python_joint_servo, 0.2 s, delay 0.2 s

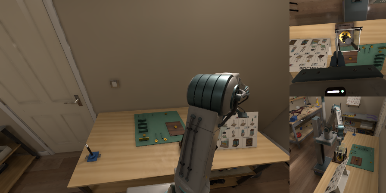R joints 7 21 -50 100 17 67 -63, 381 -341 349, 0 -1 -100, -3 100 -1, 2. Torso joints 599. Base. Camera 12 142 810, 83 -7 -55, -9 -100 0
arm.servo_j([0.127, 0.360, -0.868, 1.750, 0.297, 1.162, -1.108])
arm.gripper.move(0.002)
torso.move(0.599)
base.move(0.000, 0.000, 0.000)

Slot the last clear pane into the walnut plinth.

arm.servo_j([0.137, 0.372, -0.857, 1.780, 0.310, 1.123, -1.120])
arm.gripper.move(0.000)
